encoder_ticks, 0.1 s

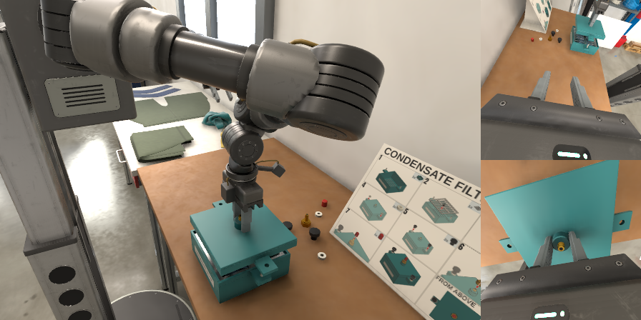R joints 80 47 -117 134 -69 -29 -9, 316 -296 972, 0 0 -100, 5 -100 0, 31. L joints 79 61 -103 100 -30 36 48, 488 240 1100, -2 -85 -53, -100 1 1, 40. Torso joints 917. Base. Camera 81 -813 1454, 36 80 -48, 91 -41 0
2954,2578,715,3571,1268,1724,1943,31,2951,2737,879,3187,1709,2454,2596,40,917,0,0,2048

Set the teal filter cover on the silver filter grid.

2940,2537,717,3562,1266,1714,1975,0,2950,2737,879,3189,1709,2453,2596,40,918,0,0,2048
